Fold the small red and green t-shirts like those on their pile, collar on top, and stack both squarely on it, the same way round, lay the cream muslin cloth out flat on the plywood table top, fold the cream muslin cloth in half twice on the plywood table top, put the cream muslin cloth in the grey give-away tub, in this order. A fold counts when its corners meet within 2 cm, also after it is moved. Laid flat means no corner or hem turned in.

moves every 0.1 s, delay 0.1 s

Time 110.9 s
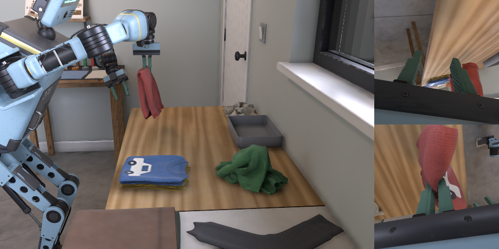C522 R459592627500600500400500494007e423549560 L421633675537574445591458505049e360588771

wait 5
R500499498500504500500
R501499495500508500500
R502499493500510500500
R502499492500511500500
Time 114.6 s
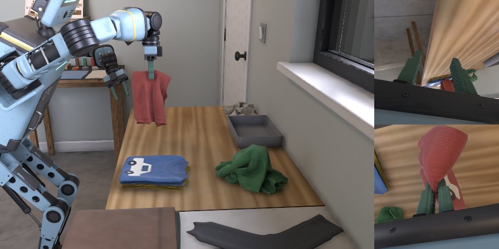C522 R466590598499600500494500600007e416542540 L421633675537574445591458505049e360588771

hold
hold
hold
hold
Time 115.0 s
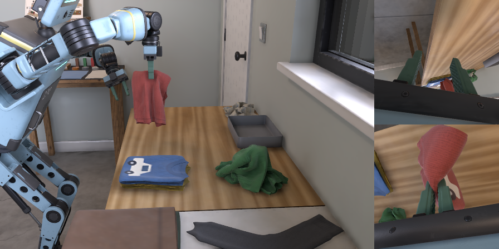C522 R466590598499600500494500600007e416542540 L421633675537574445591458505049e360588771

hold
hold
hold
hold
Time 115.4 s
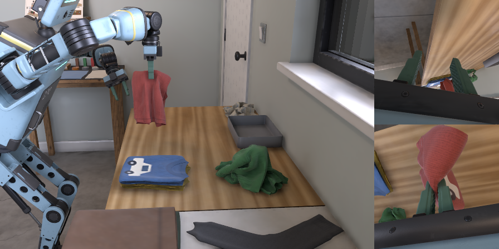C522 R466590598499600500494500600007e416542540 L421633675537574445591458505049e360588771

hold
hold
hold
hold
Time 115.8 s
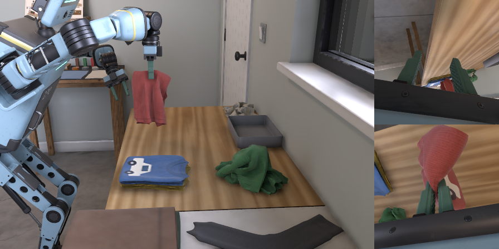C522 R466590598499600500494500600007e416542540 L421633675537574445591458505049e360588771

hold
hold
hold
hold
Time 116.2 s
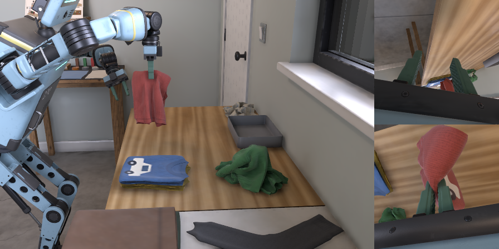C522 R466590598499600500494500600007e416542540 L421633675537574445591458505049e360588771

hold
hold
hold
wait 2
R501500499500503500500
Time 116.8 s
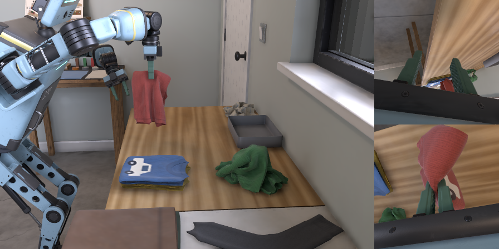C522 R466590598499600500494500600007e416542540 L421633675537574445591458505049e360588771

R501500497500506500500
R501500496500507500500
R501500496500507500500
R502500496500508500500
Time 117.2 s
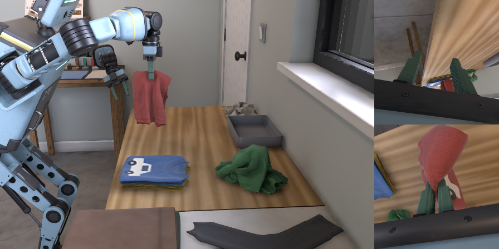C522 R466590596499600500504500600007e416542539 L421633675537574445591458505049e360588771

R502500496500508500500
R502500496500508500500
R502500496500509500500
R503500496500509500500
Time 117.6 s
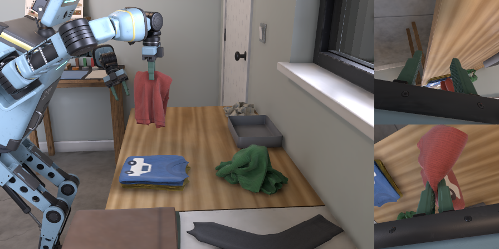C522 R467590595499600500516500599007e415542538 L421633675537574445591458505049e360588771

R503500496500509500500
R503500495500510500500
R503500495499510500500
R503500495499510500500
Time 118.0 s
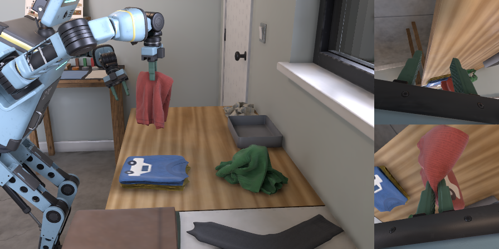C522 R468590593500600500530500595007e415542538 L421633675537574445591458505049e360588771

R503500496500511500500
R504501495500511500500
R504501494500511500500
R504501495500511500500
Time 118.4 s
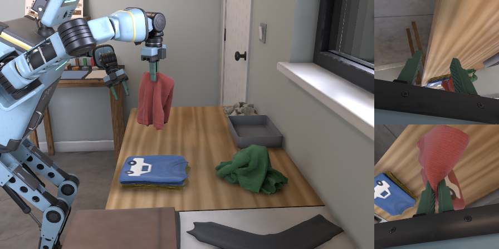C522 R470590590499600500545500589007e415542537 L421633675537574445591458505049e360588771

R505500495500511499500
R505500495500512499500e498495501
R505501494500512500500e499497501
R505501495500512500500
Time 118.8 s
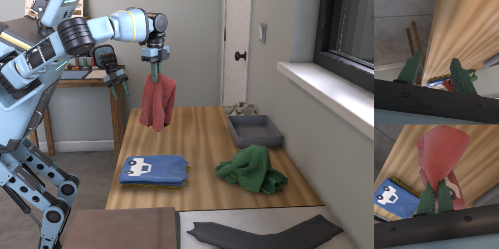C522 R472590588500600500560500580007e414541537 L421633675538574445591458505049e360588771

R505501494500512500500
R506500494500512500500
R506501494500513500500
R507502494500513500500
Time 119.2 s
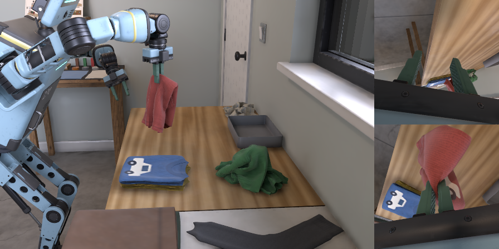C522 R474591585500600500574500567007e415541537 L421633675537574445591458505049e360588771

R508502493500513499500
R509502493500513499500
R510503493500513499500
R511504493500513499500
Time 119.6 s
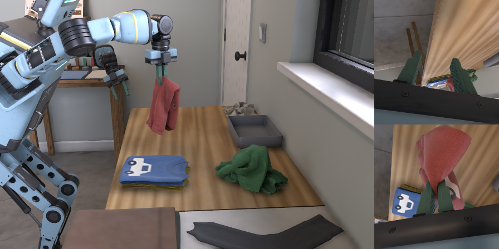C522 R478592582501600500586499551007e415542538 L421633675538574445591458505049e360588771

R512505493500513499500
R512505493500513499500
R511506494500513499500
R510506494501513499500
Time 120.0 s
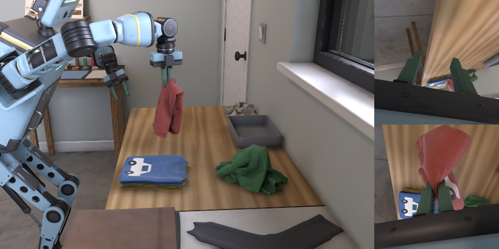C522 R483594579503600500594497533007e416544539 L421633675537574445591458505049e360588771

R509507494501512499500
R507508495500512499500
R506509496500513498500
R504509497500512497500
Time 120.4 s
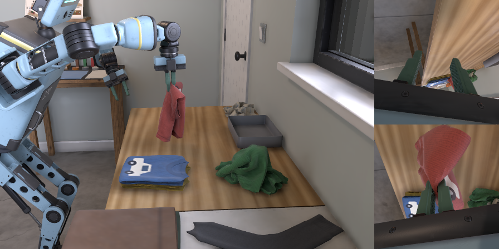C522 R487598577505600500599495515007e417545539 L421633675537574445591458505049e360588771

R502512498501510496500
R499520498501506493500
R496527498501502490500e493507475
R493531499501500488500e492510472
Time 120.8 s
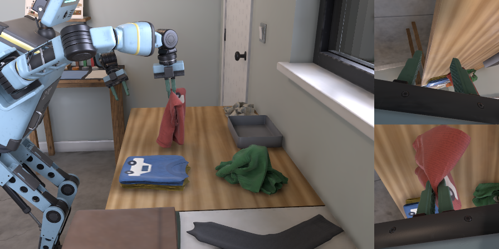C522 R486606576515599501599485505007e415547532 L421633675537574445591458505049e360587771

R492531500501500488500
R490528500501500488500e491510476
R489525500501500488500e492513477
R489524499501500488500e492512480
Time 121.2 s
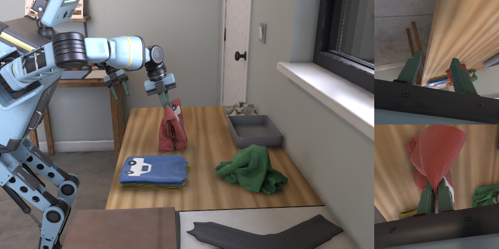C522 R482619576532595502594468505007e412552522 L421633675537574445591458505049e360587771

R488523499501499489500e493513482
R487521499501499490500e493517481
R487520499501500490500e494521482
R486521499501500490500e495525484
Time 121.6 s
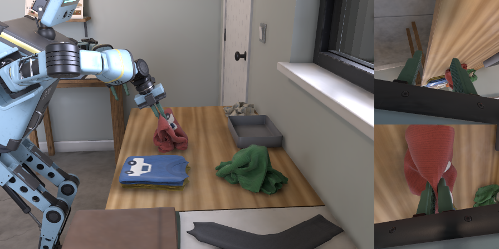C522 R477628576547588503588453505007e409559514 L421633675537574445591458505049e360588771

R487520499501500490500e494525484
R487520498501500490500e494526486
R486519499500500491500e495528487
R485518500500500492500e493540487
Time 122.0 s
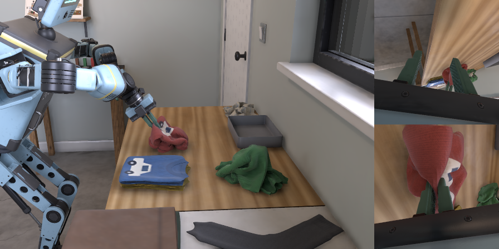C522 R470638576560580504580440505007e406570507 L421633675538574445591458505049e360588771

R486517500501500492500e489550486
R486516498501500492500e486547487
R486514498501500493500e486538491
R485514498500500495500e486534493
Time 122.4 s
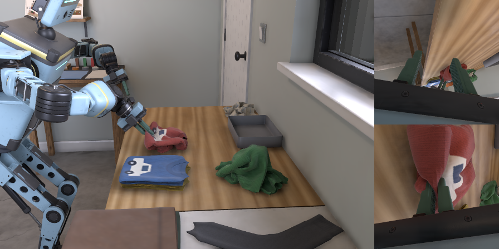C522 R464644575567574505574432504007e401589502 L421633675537574445591458505049e360588771

R485512498500500496500e486528494
R485511499500500497500e487524495
R486509499500500497500e488520496
R491506499500501498500e493512498
